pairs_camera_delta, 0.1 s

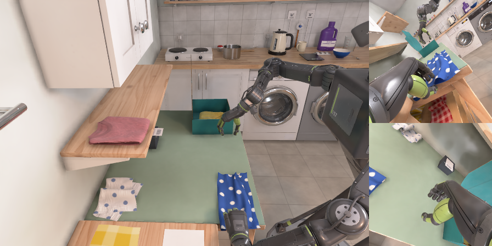R 222 48 1231, 2 86 51, -100 -2 6, 46, tips 15 16 125, 21 78 125, 4 78 125, -13 78 122, -28 81 109. L 198 371 917, 6 41 91, -1 91 -41, 20, tips 15 -28 125, 21 -64 125, 4 -62 125, -12 -62 122, -27 -63 109. Base. Camera 1625, -3 -86 -51

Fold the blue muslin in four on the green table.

R: position x=+0 y=+0 z=+0 grip=+1 thumb thumb_x=+0 thumb_y=+0 thumb_z=+0 index index_x=+0 index_y=+0 index_z=+0 middle middle_x=+0 middle_y=+0 middle_z=+0 ring ring_x=+0 ring_y=+0 ring_z=+0 little little_x=+0 little_y=+1 little_z=+0 | L: position x=+0 y=+0 z=-2 rotation rx=+0.0 ry=+0.0 rz=-0.1 grip=-9 thumb thumb_x=+0 thumb_y=-5 thumb_z=+0 index index_x=+0 index_y=+5 index_z=+0 middle middle_x=+0 middle_y=+5 middle_z=+0 ring ring_x=+0 ring_y=+5 ring_z=+0 little little_x=+0 little_y=+5 little_z=+0 | base forward=+0 left=+0 turn_left=+0.0
